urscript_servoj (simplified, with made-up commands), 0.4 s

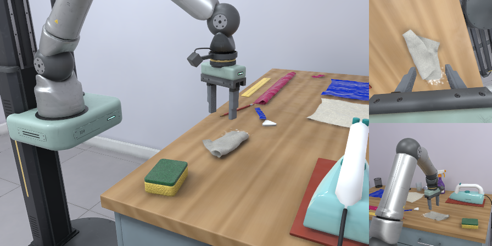R joints 5 31 12 94 -8 55 -59, 584 40 90, 1 0 -100, -93 36 -1, 60. Torso joints 432. Camera 898 -727 379, -45 82 -36, 88 48 -2
servoj([0.0849, 0.5490, 0.2175, 1.6423, -0.1388, 0.9596, -1.0246])
rq_move(115)
set_torso([0.432])

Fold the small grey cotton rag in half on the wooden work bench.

servoj([0.0885, 0.5574, 0.2201, 1.6507, -0.1437, 0.9449, -1.0395])
rq_move(129)
